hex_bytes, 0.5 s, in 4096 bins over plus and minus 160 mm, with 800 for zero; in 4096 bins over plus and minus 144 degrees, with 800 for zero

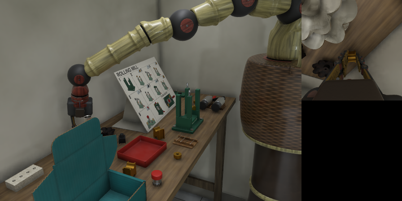R -308 463 893, -15 98 14, -97 -11 -23, 27. Camera 490, -2 33 94, 100 5 0

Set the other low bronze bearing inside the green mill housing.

7F77F87947F97FD7FDE55
